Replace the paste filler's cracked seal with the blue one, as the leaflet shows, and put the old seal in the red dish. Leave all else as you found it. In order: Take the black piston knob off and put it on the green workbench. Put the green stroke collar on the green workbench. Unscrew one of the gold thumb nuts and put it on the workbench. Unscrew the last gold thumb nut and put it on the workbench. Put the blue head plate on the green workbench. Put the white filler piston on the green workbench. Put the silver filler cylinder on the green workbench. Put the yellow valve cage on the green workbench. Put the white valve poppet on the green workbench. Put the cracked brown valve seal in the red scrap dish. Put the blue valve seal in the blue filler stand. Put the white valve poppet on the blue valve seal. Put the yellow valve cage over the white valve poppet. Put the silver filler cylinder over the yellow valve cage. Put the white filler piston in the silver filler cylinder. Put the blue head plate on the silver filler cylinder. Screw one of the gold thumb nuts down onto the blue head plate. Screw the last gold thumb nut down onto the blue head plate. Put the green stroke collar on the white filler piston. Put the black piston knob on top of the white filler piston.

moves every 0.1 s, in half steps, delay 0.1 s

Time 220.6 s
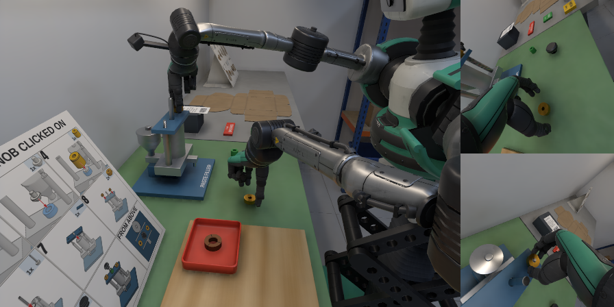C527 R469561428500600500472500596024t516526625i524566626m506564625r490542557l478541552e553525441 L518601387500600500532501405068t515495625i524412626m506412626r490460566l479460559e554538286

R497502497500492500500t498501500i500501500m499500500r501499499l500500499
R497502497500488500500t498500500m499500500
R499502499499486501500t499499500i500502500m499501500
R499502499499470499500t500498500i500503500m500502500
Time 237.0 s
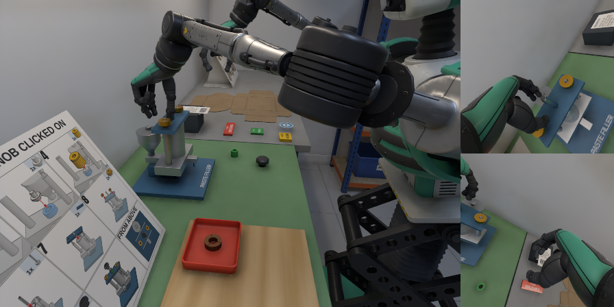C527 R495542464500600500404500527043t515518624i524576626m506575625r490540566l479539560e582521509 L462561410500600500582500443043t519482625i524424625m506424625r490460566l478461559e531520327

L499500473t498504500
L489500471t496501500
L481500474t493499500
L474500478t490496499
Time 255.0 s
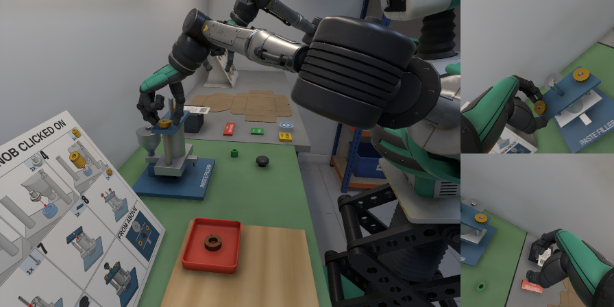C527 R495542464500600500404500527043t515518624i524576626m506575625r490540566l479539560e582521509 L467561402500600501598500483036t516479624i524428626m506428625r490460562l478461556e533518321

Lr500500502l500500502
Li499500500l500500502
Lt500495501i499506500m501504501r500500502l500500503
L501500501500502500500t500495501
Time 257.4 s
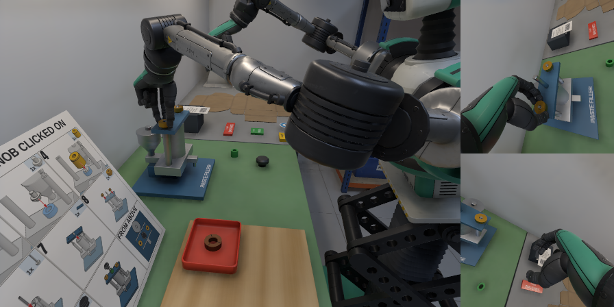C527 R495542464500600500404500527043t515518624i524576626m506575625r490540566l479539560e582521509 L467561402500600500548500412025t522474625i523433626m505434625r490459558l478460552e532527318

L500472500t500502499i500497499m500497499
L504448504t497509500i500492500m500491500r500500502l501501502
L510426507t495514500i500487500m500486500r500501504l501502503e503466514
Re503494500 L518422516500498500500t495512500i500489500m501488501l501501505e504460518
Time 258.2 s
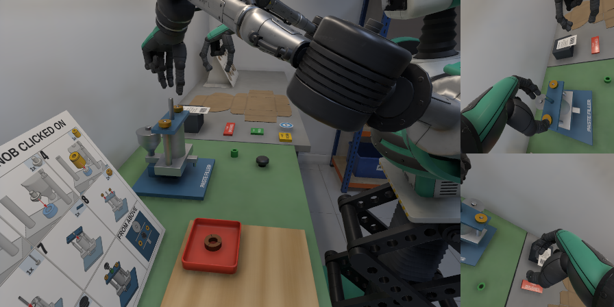C527 R495542464500600500404500527043t515518624i524576626m506575625r490540566l479539560e582520509 L473542408500600500555500417054t516488624i523419625m506419625r490460563l479461557e533518322

L546528553500462500500r500500502l500500502e505476511
L553542560501464499500r500500502e504476518
L558552563501464499500
L560560565500462500500
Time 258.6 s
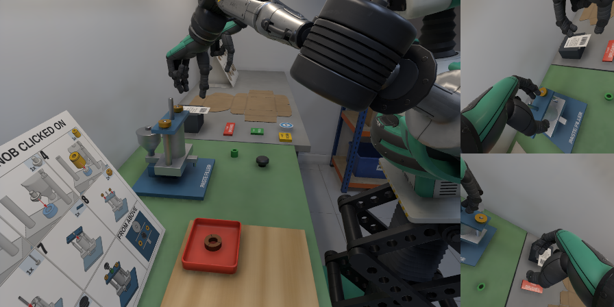C527 R495542464500600500404500527043t515518624i524576626m506575625r490540566l479539560e582521509 L483549420500600500576500435054t515488624i523418625m506419625r490460565l479461560e534514324

L559564568500462500500
L559562568501462499500
L561562566501462499500e498484579
L558564563500462500500
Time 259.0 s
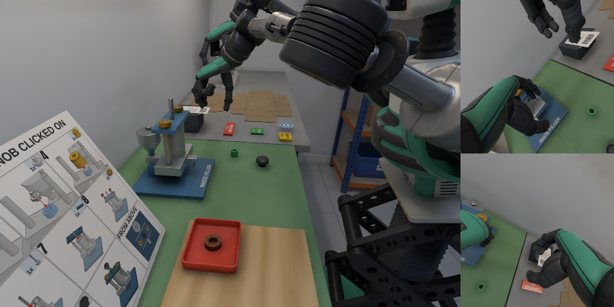C527 R495542464500600500404500527043t515518624i524576626m506575625r490540566l479539560e582520509 L496563433500600500591500459054t515488624i523418625m506419625r490460565l479461560e532511336

L554568559500462500500
L546576550501466499500
L537582542500474500500
L526588530500484500500e499530559
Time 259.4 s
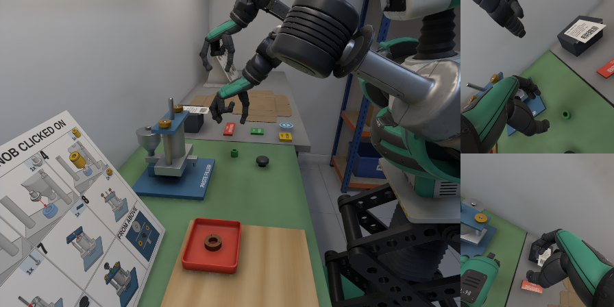C527 R495542464500600500404500527043t515518624i524576626m506575625r490540566l479539560e582521509 L507581446500600500599500485054t515488624i523418625m506419625r490460565l479461560e532513358

L519592520e496532542
L510578510
L506554503
L503532500
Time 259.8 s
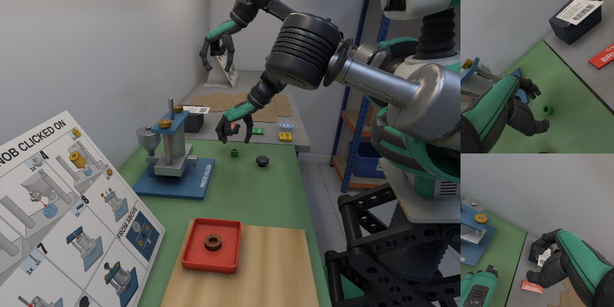C527 R495542464500600500404500527043t515518624i524576626m506575625r490540566l479539560e582520509 L510596449500600500599500488054t515488624i523418625m506419625r490460565l479461560e532518364

hold
hold
hold
hold
L497512497500498500500t500496500i500503500m500504500
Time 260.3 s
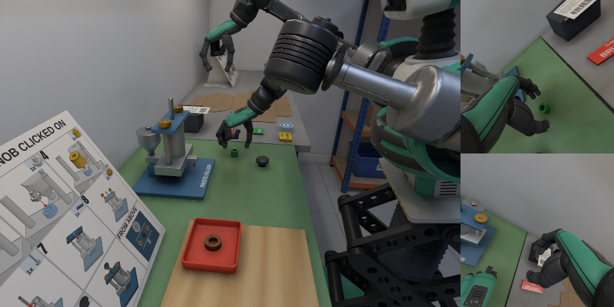C527 R495542464500600500404500527043t515518624i524576626m506575625r490540566l479539560e582521509 L510599449500600500599500488054t515488624i523418625m506419625r490460565l479461560e531521365

L496526496t500491500i500509500m500509500
L497532497t500488500i500512500m500512500
L499530499t500489500i500512500m500512500
L501518499t500490500i500512500m500512500
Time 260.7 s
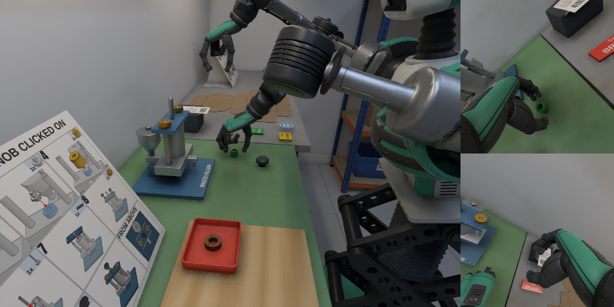C527 R495542464500600500404500527043t515518624i524576626m506575625r490540566l479539560e582521509 L509603448500600500599500489039t515481624i523426625m506427626r490460565l479461560e531523366

L501506499t500491500i500504500m500506500
Lt500497500i500505500m500505500
Lt500499500i500503500
Lt500495498i500504499m500504498l500500499
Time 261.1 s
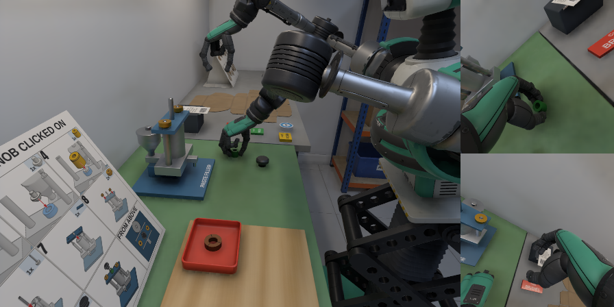C527 R495542464500600500404500527043t515518624i524576626m506575625r490540566l479539560e582521509 L510606448500600500599500489020t515471625i523435625m506436626r490460565l479461560e530525366

Lt501489496i499504498m500506497r500500497l501500497
Lt501488496
Lt501487497i499505499m500506498r500500497
Lt501488497r500500497l501500497
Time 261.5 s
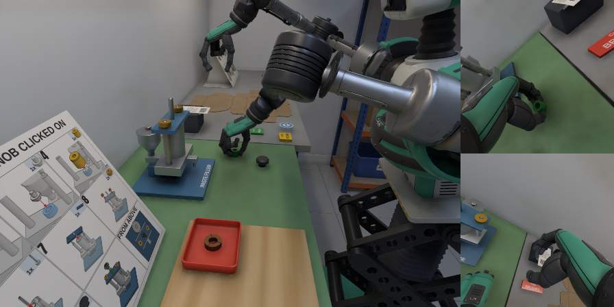C527 R495542464500600500404500527043t515518624i524576626m506575625r490540566l479539560e582521509 L509606448500600500599500489017t515470624i523437625m506438625r490460563l479461557e530525366

L500498500
L500490500i499507498r500500497e504486501
L500482500r500500497l500500498e503486497
L500476500e503486497
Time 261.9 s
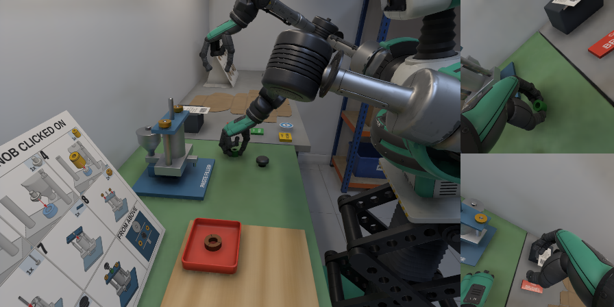C527 R495542464500600500404500527043t515518624i524576626m506575625r490540566l479539560e582521509 L509605448500600500599500489017t516469624i523437625m507438625r491460560l480461554e531523366

L501476499e502488493
L500482500m499506497r499499498l500499498
hold
hold
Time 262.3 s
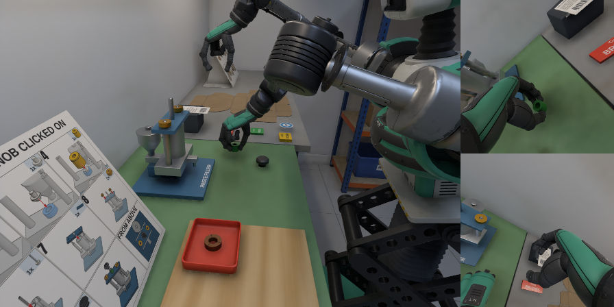C527 R495542464500600500404500527043t515518624i524576626m506575625r490540566l479539560e582520509 L509601448500600500599500489017t515470624i523437625m507438625r491460558l479461553e531521365

Lt501487496r500498499l500499499
R501500501 Lm500506498
R507498510 Lt501486496i499507498
R514496523 L501496499r500498499l500499500
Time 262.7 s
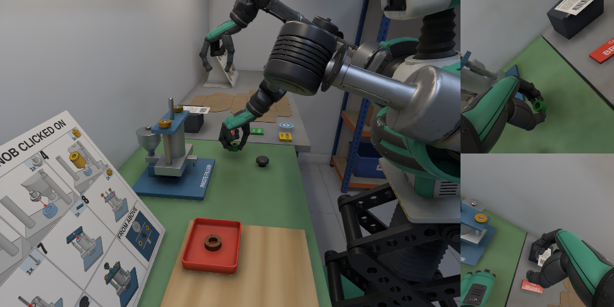C527 R495542464500600500404500527043t515518624i524576626m506575625r490540566l479539560e583521510 L509601448500600500599500489016t516469624i523437625m506439625r490458556l478459551e531521365

R523494544 L501484499i499508497m500507497
R533494563 L499464499t501485495
R541494574 L494438497t501484495i499509497m500509497
R544492577 L490416490e508462476
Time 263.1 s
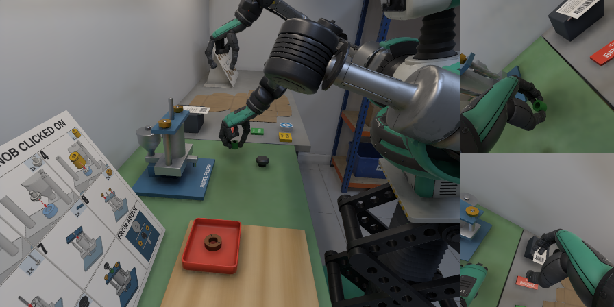C527 R500541473499600500404499527043t515518624i524576626m506575625r490540566l479539560e589522514 L509597448500600500599500489016t515469624i524437625m506439625r490457556l478458551e531520364

R541492574 L481404483t501483495e511454468
R537492564 L471400475i498510497
R526496547 L460406467500500500500t501482494m499509496
R515496530 L448412458501500501500
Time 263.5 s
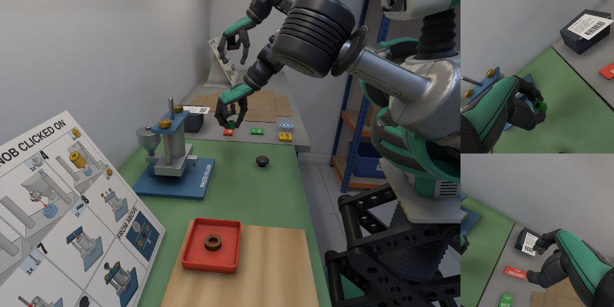C527 R509540488499600500404499527043t515518624i524576626m506575625r490540566l479539560e601526520 L505578445500600500599500489016t515469624i524437625m506439625r490457556l478458551e533512358

R508498514 L442422451501500501500
L437430446503500500500e505484451
L433438442e505488451
L429440441501500501500e504494455
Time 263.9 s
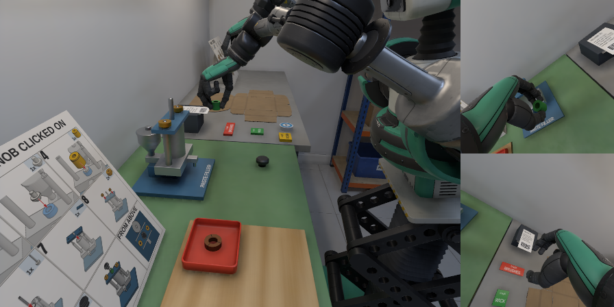C527 R511539493499600500404499527043t515518624i524576626m506575625r490540566l479539560e604527522 L493561435500600502599501489016t515469624i523437625m506439625r490457556l478458551e534507347

L429442441501500501500e504496463
L430444442
R500500500 L435448446501500501500
L444456454
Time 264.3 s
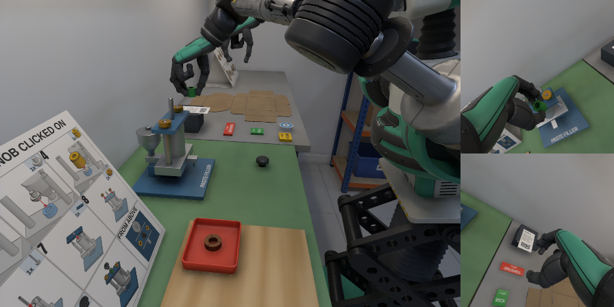C527 R511539492500600500404500527043t515518624i524576626m506575625r490540566l479539560e604527521 L478548423500600503599501489016t515469624i523437625m506439625r490457556l478458551e534507339

L461478465501498501500
L476496478
L489514491
L496524499
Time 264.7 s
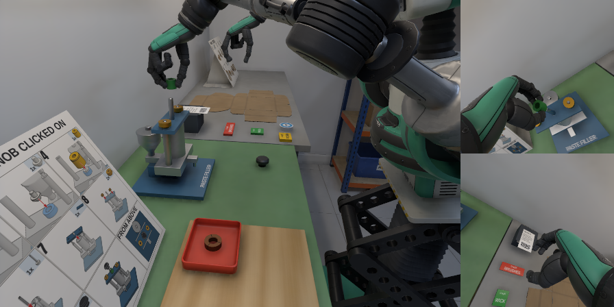C527 R511539492500600500404499527043t515518624i524576626m506575625r490540566l479539560e604527521 L468543415499600504599502489016t515469624i523437625m506439625r490457556l478458551e534508335

L500518500
hold
hold
hold
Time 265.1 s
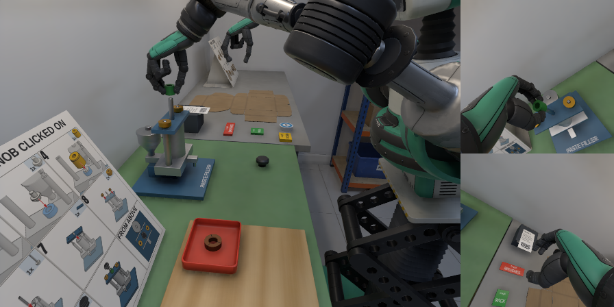C527 R511539493500600500404499527043t515518624i524576626m506575625r490540566l479539560e603527521 L468546415499600504599502489016t515469624i523437625m506439625r490457556l478458551e534509335

L501506501497502500500
L501512501494502500500
L501516501494500500500
L500520500497500500500e499500504
L500532500e497504500
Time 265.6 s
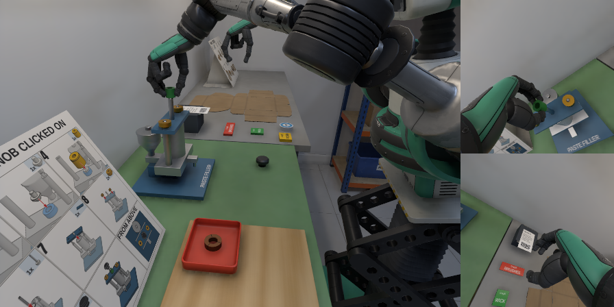C527 R511539493500600500404500527043t515518624i524576626m506575625r490540566l479539560e604527521 L468549415499600501599501489016t515469624i523437625m506439625r490457556l478458551e533509336

L500540500e496510496
L500548500e493518493
L500548500e493516496
L500538500
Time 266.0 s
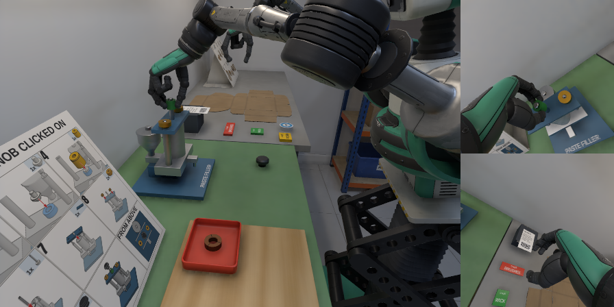C527 R511539493500600500404500527043t515518624i524576626m506575625r490540566l479539560e603527521 L468557415499600501599501488016t515469624i523437625m506439625r490457556l478458551e532512335

L501524499
hold
L501502501
hold
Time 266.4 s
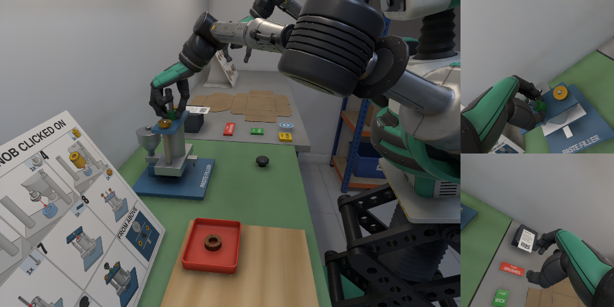C527 R511539493500600500404499527043t515518624i524576626m506575625r490540566l479539560e603527521 L468562415499600501599501488016t515469624i523437625m506439625r490457556l478458551e532513334

hold
L500500500t500487496i499508498m500507497
Lt500495499i500503499m500502499
Lt500501500i500499500m500499500
L500496500t500501500i500498500m500499500
L500484500t500501500i500498500m500498500
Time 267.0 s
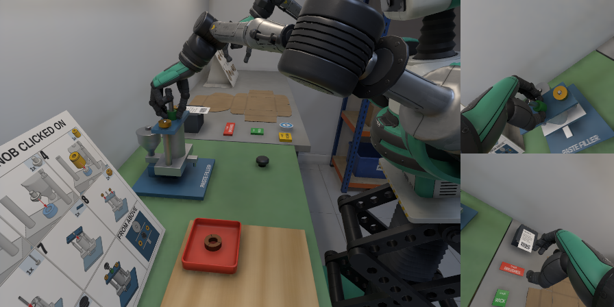C527 R511539493500600500404500527043t515518624i524576626m506575625r490540566l479539560e603527521 L468562415499600501599501488019t515471624i524436625m506438625r490457556l478458551e532513335

L503466500t500502500i500498500m500498500
L511442503t500506500i500495500m500492500r500501501l500501501
L525428506t500511500i500489500m500487500r500501502l500500503
L546438514t500516500i500484500m500482499r500502506l501502505e515466505
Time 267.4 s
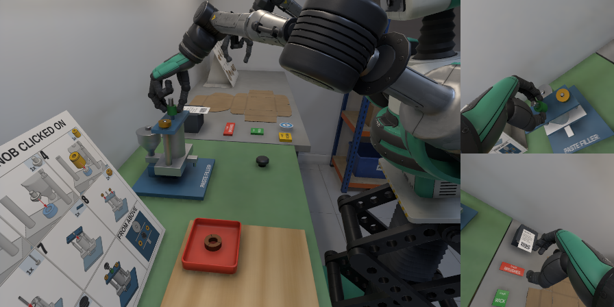C527 R511539493500600500404500527043t515518624i524576626m506575625r490540566l479539560e603527521 L469556415499600501599501488024t515473624i524434625m506435626r490457556l478458551e532511335

L569462520t500518500i500482500m500482500r500501504l500501503e517468498
L587490527t500514500i500486500m500486500r500502507l501502505e514476497
L596514530r500501505e510484499
L598530530500500497500l501501503e507488504
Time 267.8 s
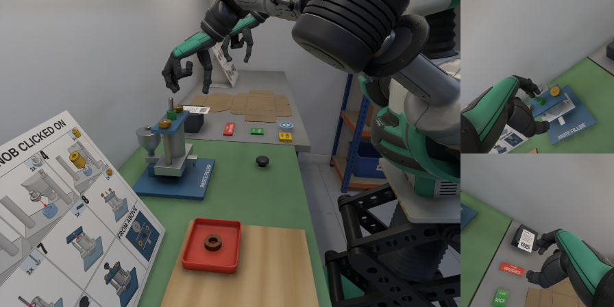C527 R511539493500600500404500527043t515518624i524576626m506575625r490540566l479539560e603527521 L485548420498600501599502488066t515494624i524413625m506412625r490460563l478461557e536504335

L598532530r500500502l500500502e505488509
L598536530l500500501e504490518
L596540530e502490526
L591550529e499496531
